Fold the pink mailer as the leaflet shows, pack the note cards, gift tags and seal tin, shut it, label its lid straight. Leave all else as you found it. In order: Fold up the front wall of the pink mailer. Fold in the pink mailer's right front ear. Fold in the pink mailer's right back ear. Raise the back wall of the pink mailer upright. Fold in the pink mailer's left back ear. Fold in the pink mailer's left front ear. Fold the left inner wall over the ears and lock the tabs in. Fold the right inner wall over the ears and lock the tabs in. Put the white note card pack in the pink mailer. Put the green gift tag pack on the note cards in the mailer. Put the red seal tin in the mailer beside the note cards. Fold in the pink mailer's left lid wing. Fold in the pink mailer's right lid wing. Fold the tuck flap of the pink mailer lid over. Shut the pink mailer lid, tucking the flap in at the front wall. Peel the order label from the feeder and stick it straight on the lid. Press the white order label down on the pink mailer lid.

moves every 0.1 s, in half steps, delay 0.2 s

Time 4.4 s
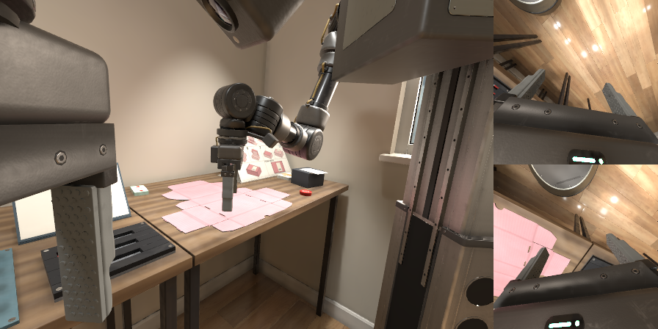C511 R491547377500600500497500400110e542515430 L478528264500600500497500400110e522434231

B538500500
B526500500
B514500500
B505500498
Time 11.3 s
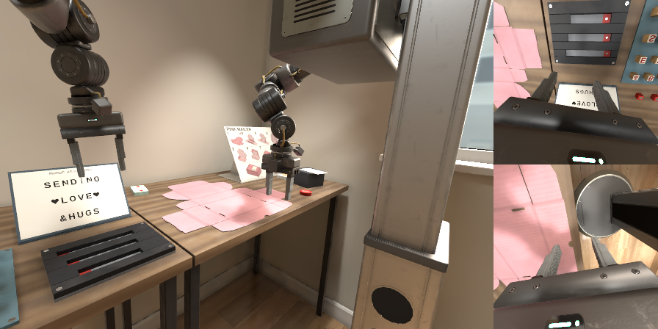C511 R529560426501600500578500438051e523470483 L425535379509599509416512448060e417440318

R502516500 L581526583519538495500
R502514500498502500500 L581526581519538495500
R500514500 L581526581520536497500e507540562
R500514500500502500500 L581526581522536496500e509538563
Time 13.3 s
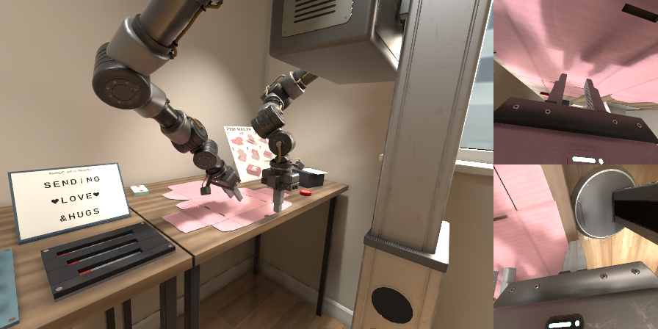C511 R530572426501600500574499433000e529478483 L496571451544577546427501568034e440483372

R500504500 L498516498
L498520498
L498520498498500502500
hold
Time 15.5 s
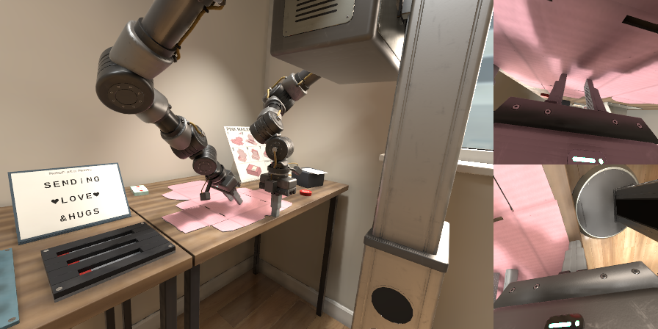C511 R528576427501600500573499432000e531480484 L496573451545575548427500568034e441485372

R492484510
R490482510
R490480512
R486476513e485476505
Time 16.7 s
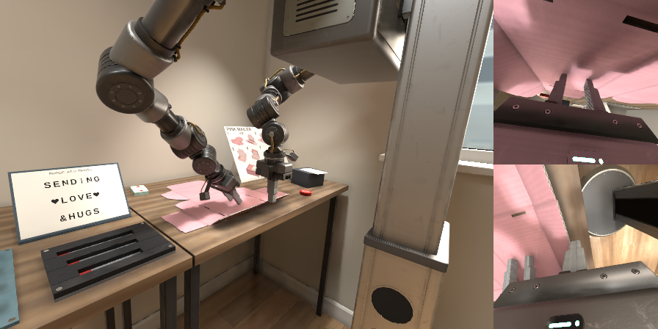C511 R525564430501600499573498432000e527471488 L495573451544576548427499568034e441485372

R450492549
R451502547
R455506542e503480516
R460512537
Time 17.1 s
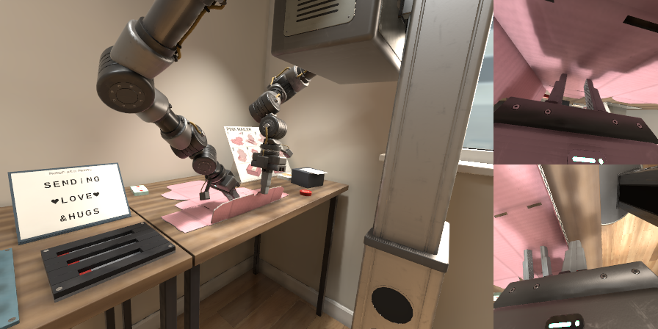C511 R518560437491599489573499432000e535467501 L495573451544576548427499568034e441485372

R465518534
R471522529
R473524529
R488512514
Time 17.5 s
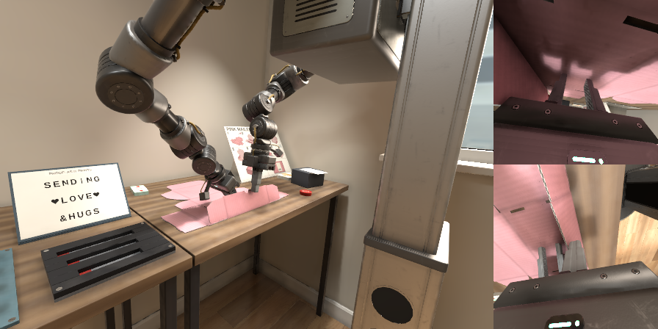C511 R511561443492599489573498432000e536464503 L495573451545576548427499568034e441485372

R509500494
R528494477
R544494460
R547504455e495522481
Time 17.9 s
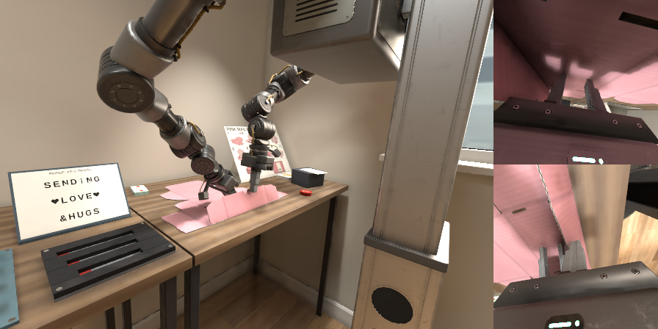C511 R510562444492599489573499432000e536465503 L495573451546575547428500569035e441484373

R548514463e501526484
R560520498498500500500e535524514
R579522535496500503500e575520548
R591524559
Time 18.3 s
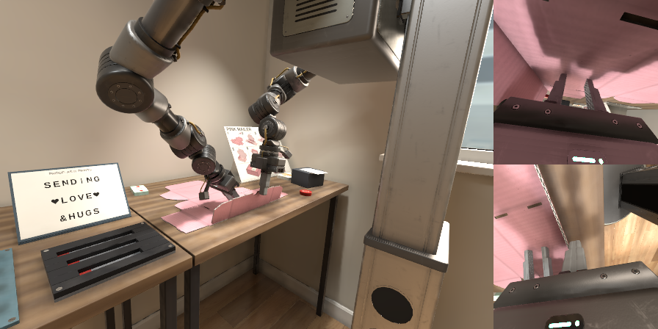C511 R519562436491599490573500432000e536469500 L495573451544576548427499569035e441485372

R591524568496500503500
R580526573
R562526579498500502500e642500557
R519522574e600496536
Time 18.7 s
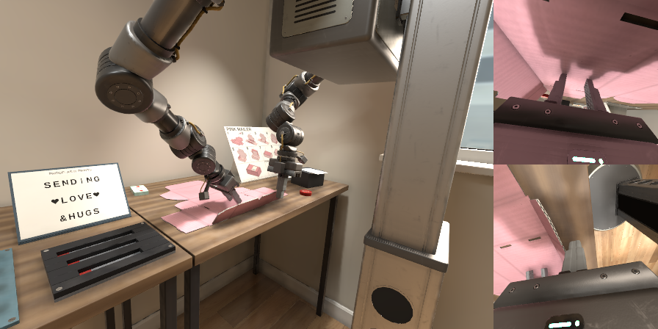C511 R536566445489599488573500432000e554472511 L495573451544576548427499568035e441485372

R479516565e542486521
R458504552498500500500
R453504555
R454494538
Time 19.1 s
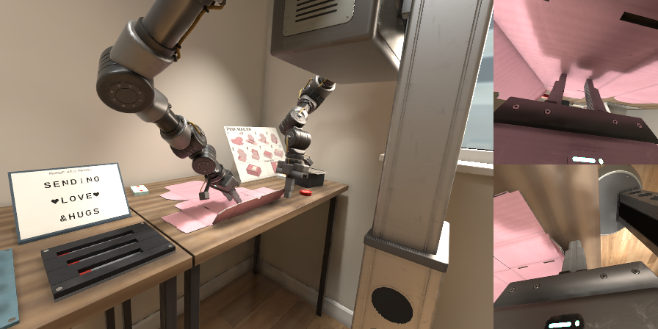C511 R542569458488598487574500432000e573471519 L495573451544576548427499568034e441485372

R452484529
R451478512
R448478503
R447480489
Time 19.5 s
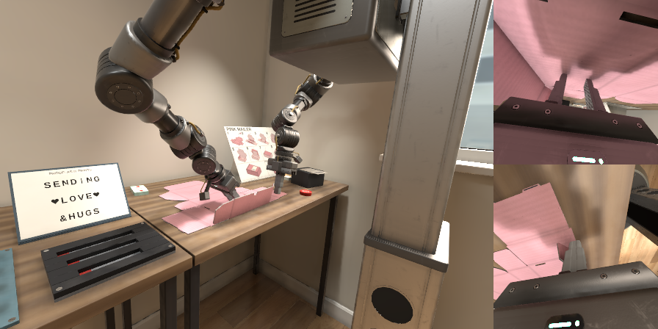C511 R533569466488598487573499432000e570467521 L495573451544576548427500568033e441485372

R448484479498500500500e449492485
R454492467495500505500e465502486
R459498462490500512500e488512490
R470506456486500515500e509522492
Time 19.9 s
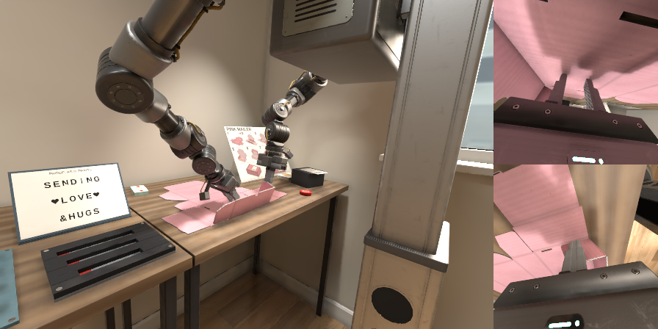C511 R523565464488598487573499432000e561464519 L495573451544576548427500568033e441485372

R476510455484500515500
R486514454484500513500
R493516457486500513500
R500516464490500510500
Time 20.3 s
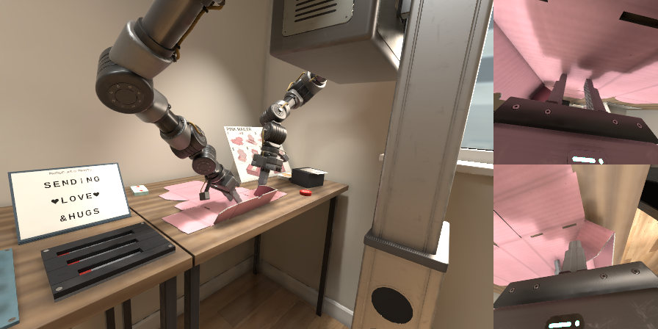C511 R517565455481596479573500432000e561468517 L495573451544576548427500568033e441485372

R505516473491500508500
R505510485495500505500
hold
hold
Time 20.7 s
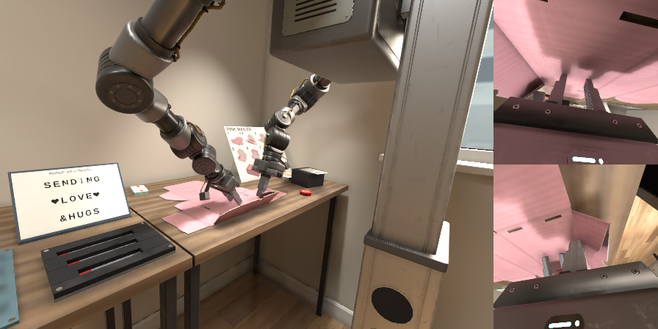C511 R516568448474592472573499432000e565474515 L495573451544576548427500568033e441485372

hold
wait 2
R498502502
R498504502
hold
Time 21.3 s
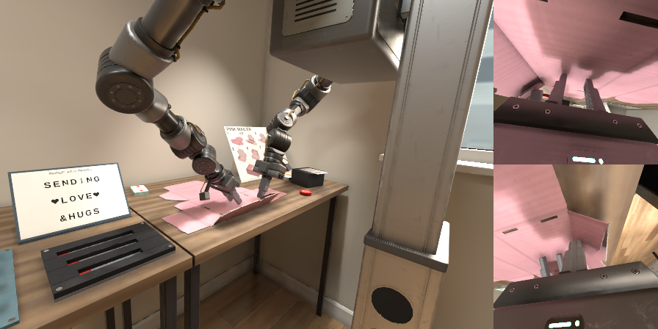C511 R517568447473592471573500432000e566475515 L495573451544576548427500568033e441485372

R500502502
hold
hold
hold
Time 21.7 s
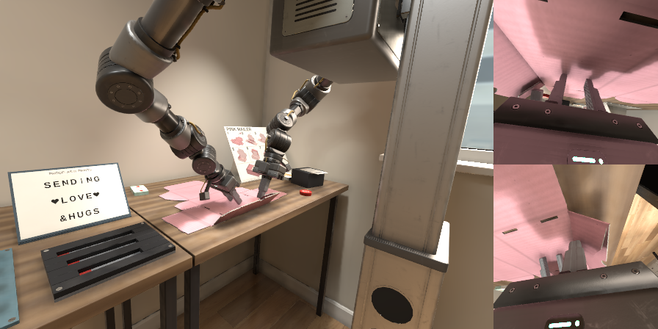C511 R517568447473592471573500432000e566475515 L495573451544576548427500568033e441485372

R496490535
R492480568
R477482589502492500500e507452531
R466492587504480501500e485454521
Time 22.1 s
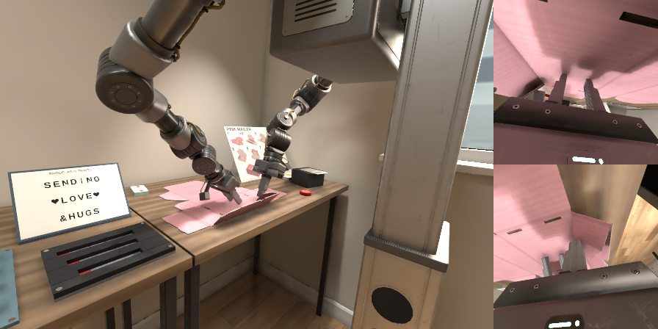C511 R516567451473592471573500432000e567474515 L495573451544576548427500568033e441485372

R462500586513454502500e455452510
R464504585520430501500
R473506590524414500500
R485506592524412500500
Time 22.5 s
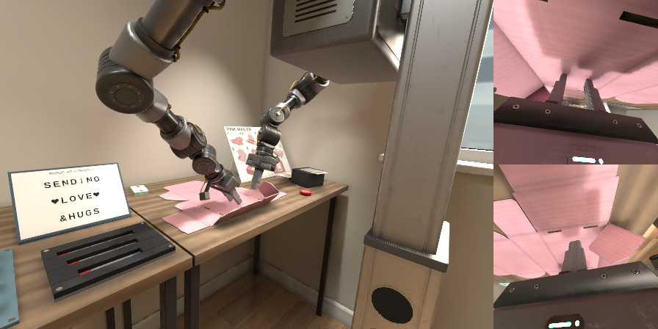C511 R510566467478593471586504449000e565465520 L495573451544576548427500568033e441485372

R496506594525412502500e454464492
R498506594527412501500e468478491
R498510594527410501500e476494490
R499516585527412501500e478504488
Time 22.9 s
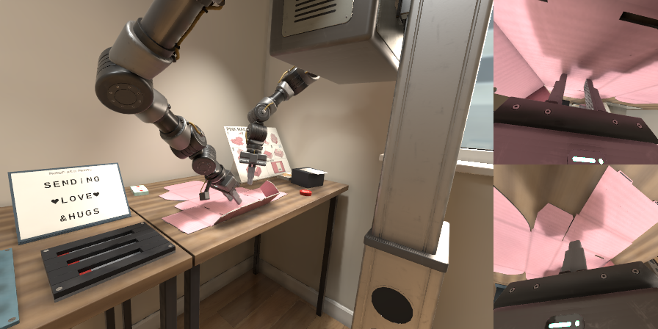C511 R508566485493597479599509508000e553456519 L495573451544576548427500568033e441485372

R498530559525410502500e479518481
R499542531524416500500e479532475
R499542508516444501500e488536478
R498528500e498528486
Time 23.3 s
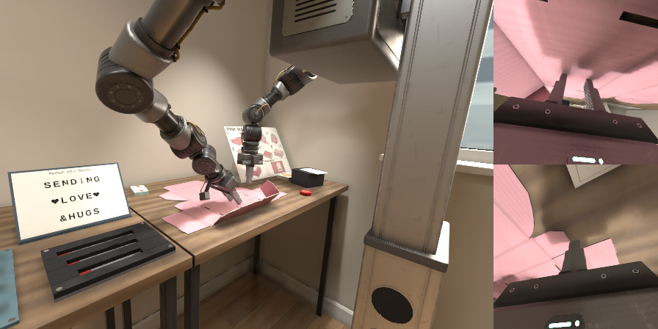C511 R507570499500600494577503564000e549456516 L495573451544576548427500568033e441485372

R498518500e503518493
R500514500500500500500
R497508496
R496504490
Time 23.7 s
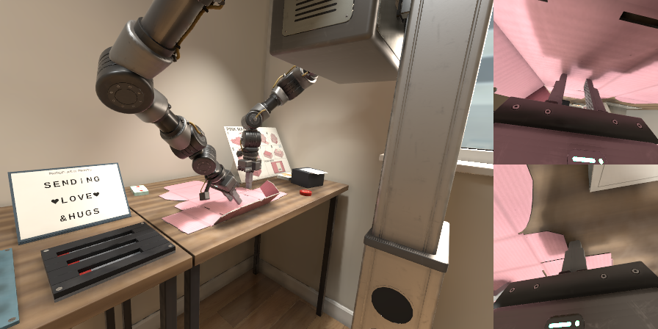C511 R507576500500600500565500576000e548461513 L495573451544576548427500568033e441485372

R494504487
R494504489
R496500490
R497494494
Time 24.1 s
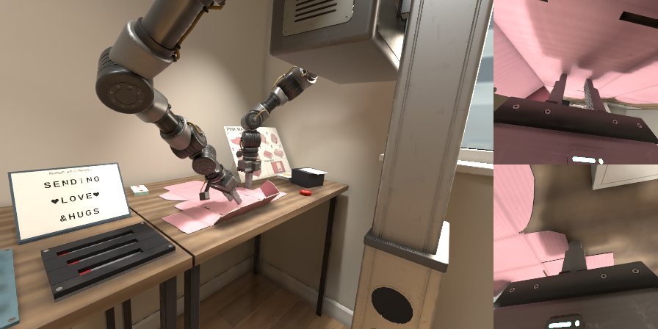C511 R507576498500600500565500576000e547462512 L495573451544576548427500568033e441485372

R497486494
R497480492
R494474491
R492472487
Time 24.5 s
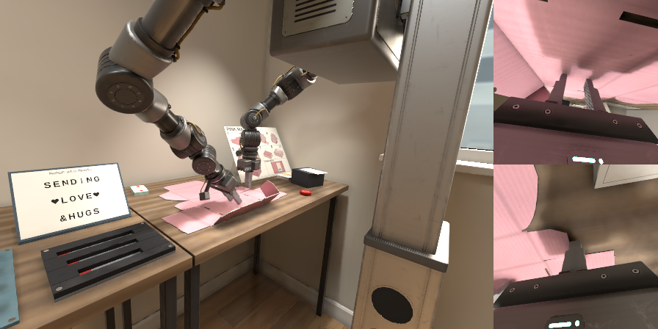C511 R506574498500600501565499576000e547461513 L495573451544576548427500568033e441485372

R489470482
R484470478
R479472473
R476476468
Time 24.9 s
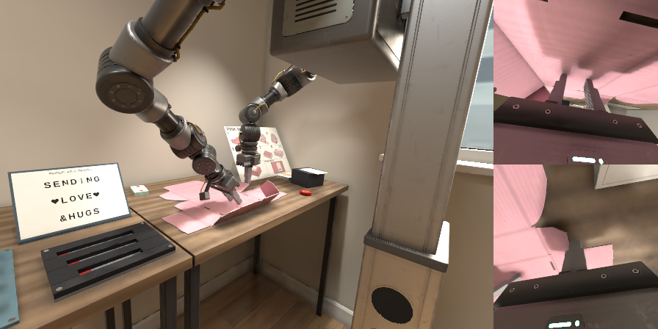C511 R505568496500600501565499576000e546458514 L495573451544576548427500568033e441485372

R469480459492500503500
R463488452487500508500
R459500450486500511500
R458504457488500510500
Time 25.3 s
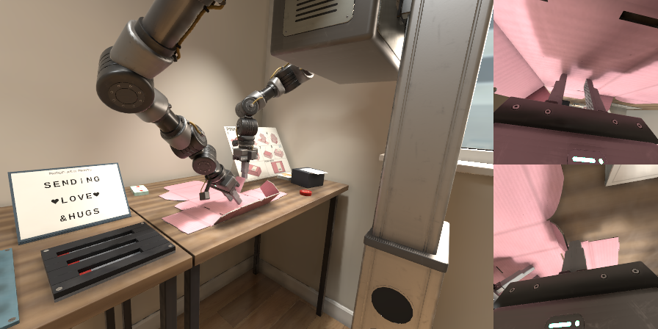C511 R501562490499600499565501576000e544454514 L495573451544576548427499568033e441485372

R460514458488500510500
R463522460488500510500
R468534467488500510500
R473540472488500510500
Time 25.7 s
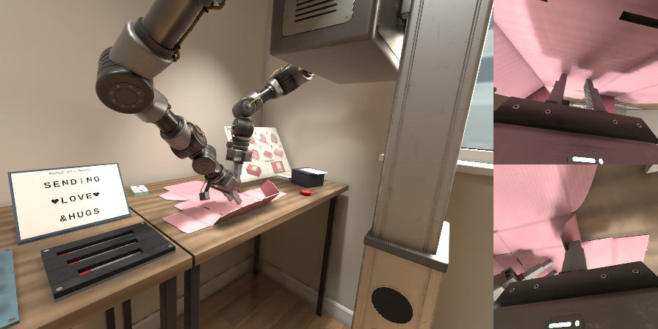C511 R493564481492599490564512576000e542457511 L495573451544576548427500568033e441485372

R480540481
R488536488
R493528493
R495522497
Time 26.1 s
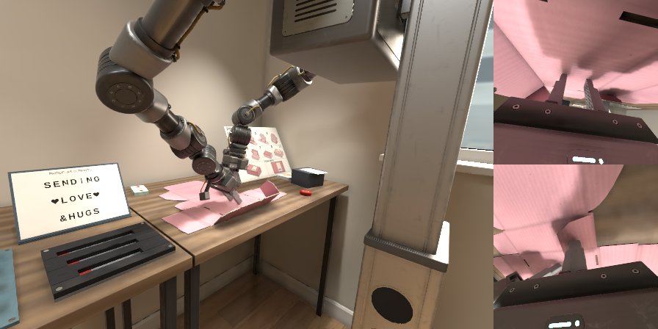C511 R488571476487598484563520575000e541464508 L495573451544576548427500568033e441485372

hold
hold
hold
R508476513
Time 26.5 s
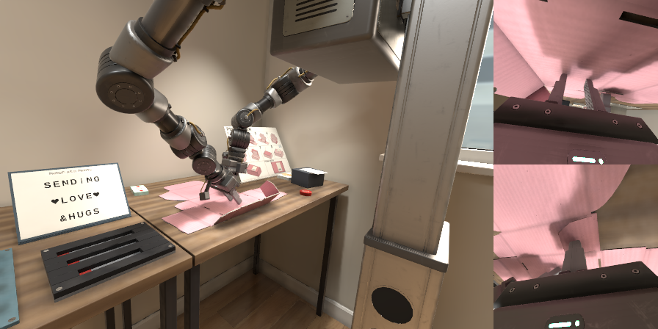C511 R488573475487598484563520575000e540466505 L495573451544576548427499568033e441485372

R519444525e524454543
R530420542e538436558
R536424544500504500540e542440554
R526450532499528492540e526466530
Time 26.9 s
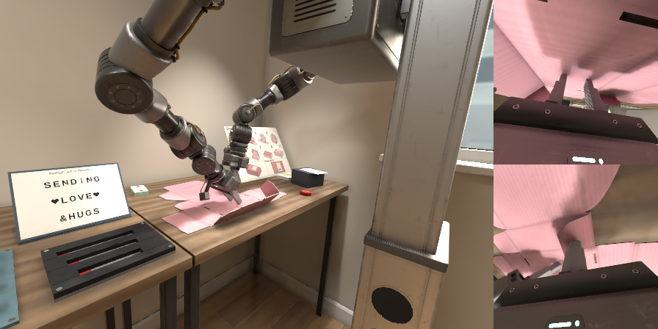C511 R490566478487598484563520575000e542463509 L495573451545575548427500568033e441485372

R511476514500556486540e501488506
R500492502501572480540e484506489
R498494500503574479540e481508485
R500494502503574479540
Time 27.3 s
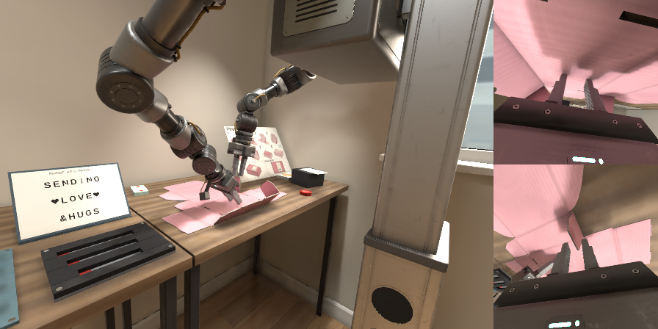C511 R495557483489599487581516557031e547455516 L495573451544576548427500568033e441485372

R503494504501576480540
R503494504501576480540
R502496502501576480529
R500494500503576479500
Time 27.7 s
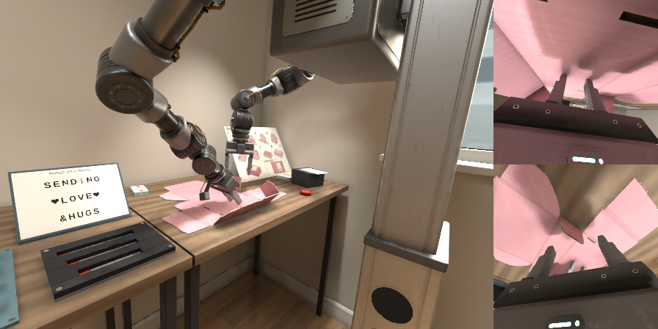C511 R495556483498600492599503510088e544457513 L495573451544576548427500568033e441485372

R500494502503576479500
R500494502503574479500e475496482
R502498502501570482500e475490486
R501518504500546488500
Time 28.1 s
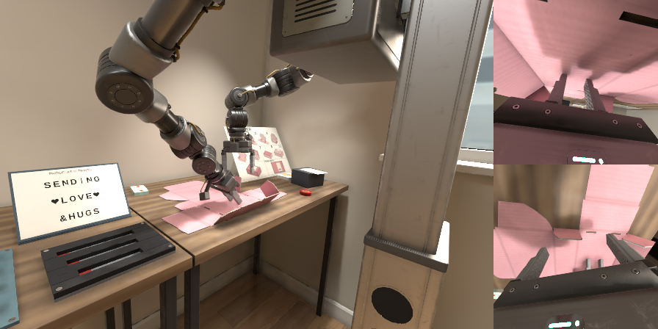C511 R495554482508599492591490459110e540459509 L495573451544576548427500568033e441485372

R500544502
R500560502500504498500
R500556502
R506536497
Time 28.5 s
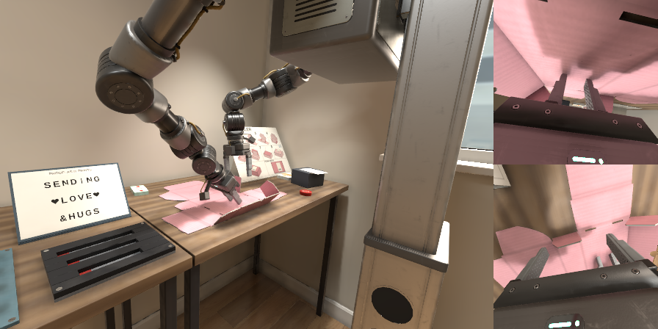C511 R495559482512599489575484436110e537460506 L495573451544576548427500568033e441485372

R509514494
R511496492
R509490494
R511486494
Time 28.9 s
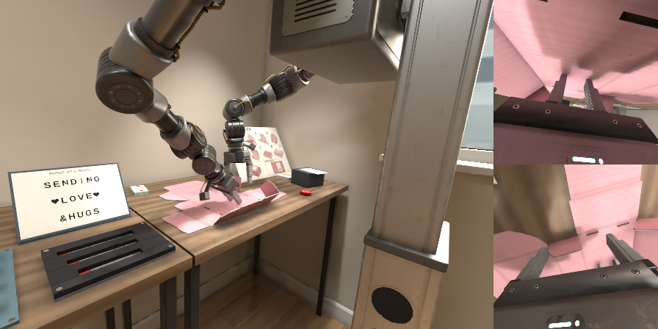C511 R497565481513599490575484436110e537465503 L495573451544576548427500568033e441485372

R516484489
R522482484
R525482479
R528484477497498496500
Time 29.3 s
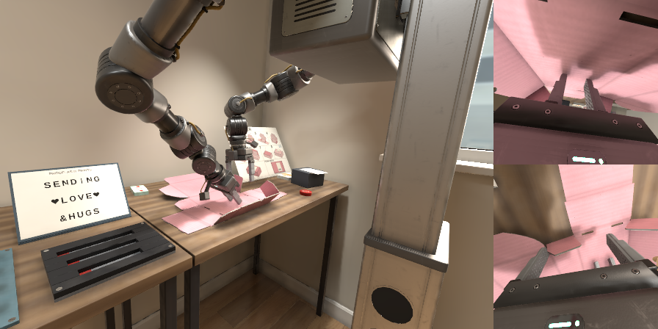C511 R498561480512599490575485436110e539464506 L495573451545575548427500568033e441485372

R530486476495498495500e506492509
R532490474493500493500e502486510
R536492472492500491500e499484508
R539496469492500491500e501494504
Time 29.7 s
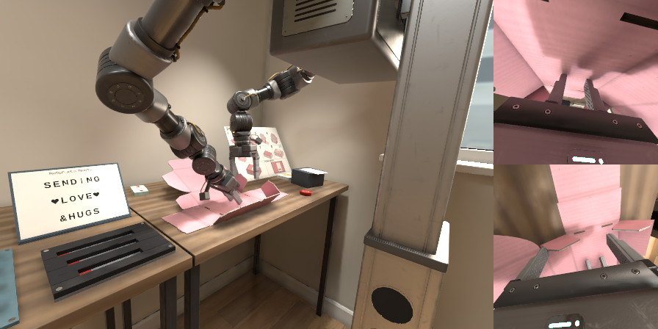C511 R503557476512599490576485436110e541462509 L496573451545575548427500569034e441485372

R541504469492498491500
R541512469492498491500
R540518471
R529520481493500493500
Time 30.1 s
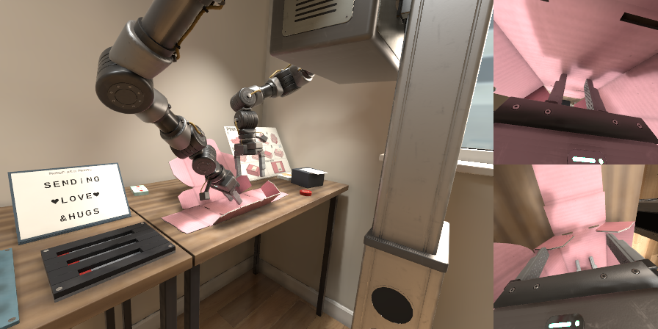C511 R508555471513599489575483436110e542459511 L496573451545575548427500569034e441485372

hold
hold
hold
R511518496495502495500
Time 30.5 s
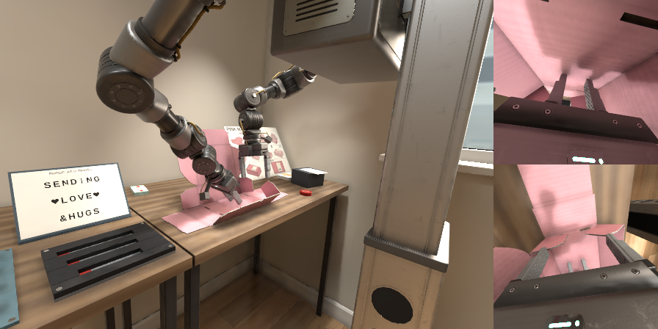C511 R512555467513598489575482437109e544461511 L496573451545576548427499569034e441485372

R519520491498504498500
R521522490505504503500
R517524493510502508500
R512522498507502505500
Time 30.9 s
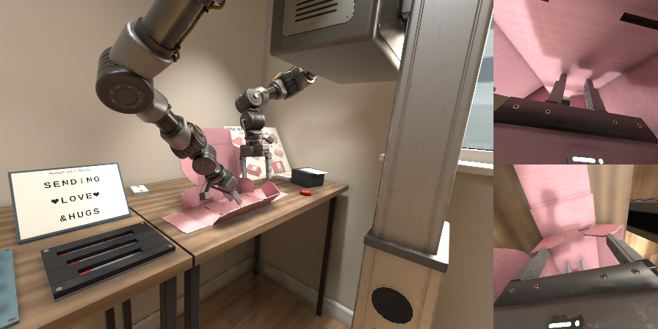C511 R514556466511599489575485435109e545461511 L496573451545575548427500569034e441485372

R506518501 L502520498
R499522506 L502512498
R492524512500500502479 L502502498
R489528516503500506500 L502488500
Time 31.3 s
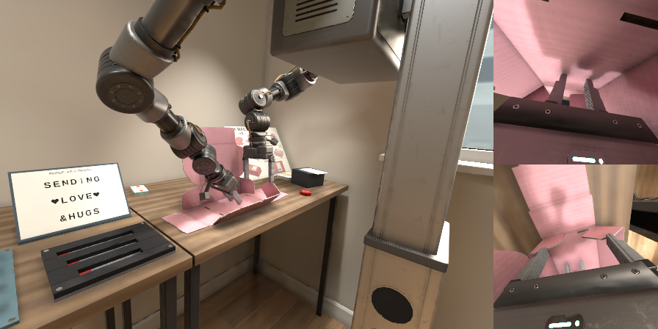C511 R515557465508600494575490434109e546463511 L496573451545576548427499569034e441485372

R489532516507500507460 L495474495498498500466
R490538514513500514500 L471472475505494505500
R494538511518500519460 L450480446512492510500e458486420
R499532506515500516476 L440486425517490513500e460488397
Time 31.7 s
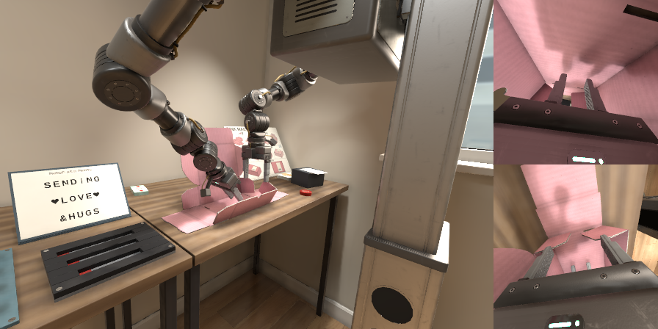C511 R512557468503600497575496434082e546463512 L495570450543576548427499568028e440484371

L436484424519488515500e467488390
L433482430517486513500e475488391
L427480442517488513500e479484400
L420474451517488513500e482478408
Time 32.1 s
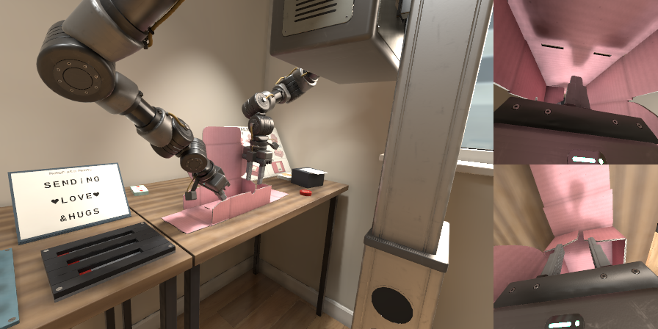C511 R511560469494600506575509434047e547465511 L484566435532574559422485561000e432481353

L416470460519488515500e485474415
L415466464519488515500
L416470470517488513500
L418478494510492508500
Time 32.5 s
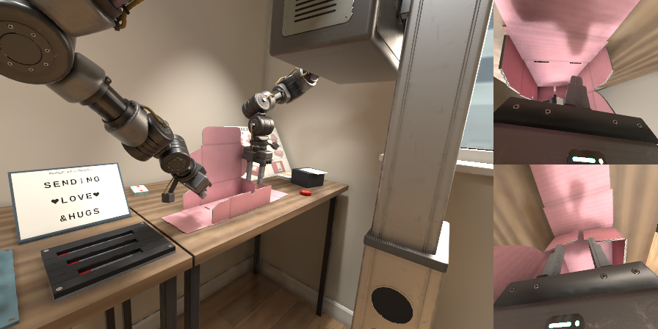C511 R511560469494600506575509434047e547465511 L468561426519569570420470552000e428477335

L423488523
L440502541
L465516543
L496536535
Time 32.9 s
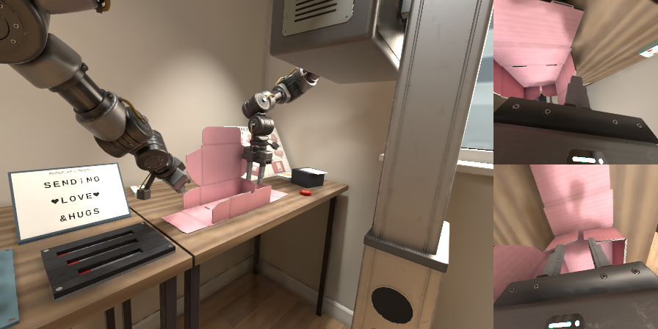C511 R511560469494600506575509434047e547465511 L452557425513566574419463546000e427472326

L517548528e517534538
L519538515e515526526
L509516507e506510511
hold
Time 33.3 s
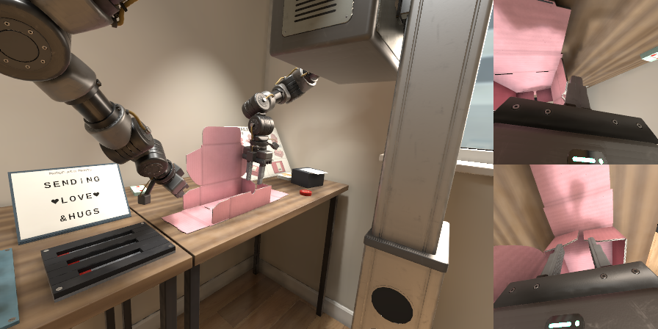C511 R511560469494600506575509434047e547465511 L452564431513566574419464547000e428476333

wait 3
L498502502
hold
L499502504
hold
L498502502
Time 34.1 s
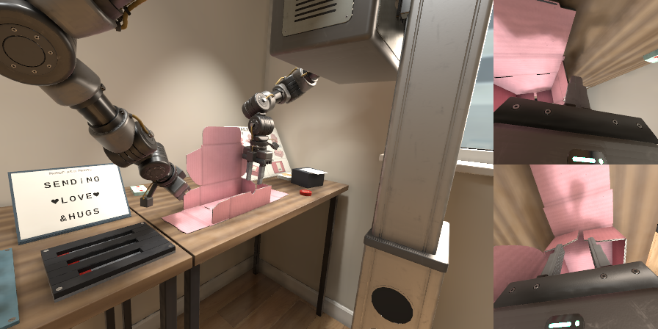C511 R511560469494600506575509434046e547465511 L452564431513566574419463546000e429477335

hold
hold
R506520499 L518506489499502506500
L538510475496504513500
L554508470493504519500
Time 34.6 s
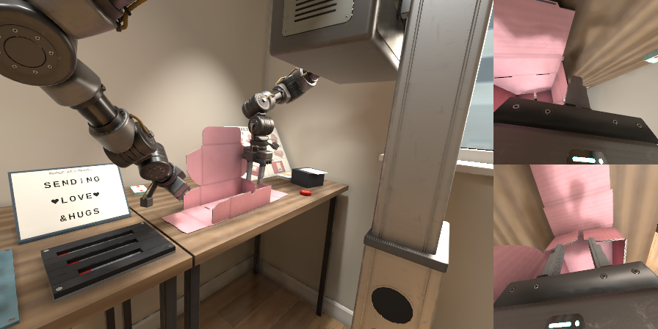C511 R511560469494600506575509434046e547465511 L452565432513566574419463546000e429477335

L557502478492506524500
L561500491490508526500
L563500503490508526500e511520531
L560500520490504522500
